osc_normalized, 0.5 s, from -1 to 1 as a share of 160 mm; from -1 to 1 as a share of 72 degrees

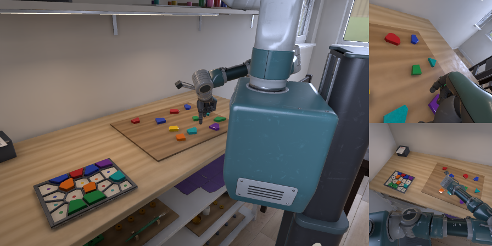R 262 -495 70, -1 -1 -100, -3 -100 1, 42, tips 15 8 124, 15 85 126, 7 44 74, -10 40 66, -22 39 60. Base. Camera 87 480 503, 23 -88 -42, -96 -27 2

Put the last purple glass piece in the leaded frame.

[-0.270, -0.208, -0.094, -0.003, 0.000, -0.162, 0.13, 0.000, 0.000, 0.000, 0.000, 0.000, 0.000, 0.000, 0.000, 0.000, 0.000, 0.000, 0.000, 0.000, 0.000, 0.000, 0.000, 0.000, 0.000]
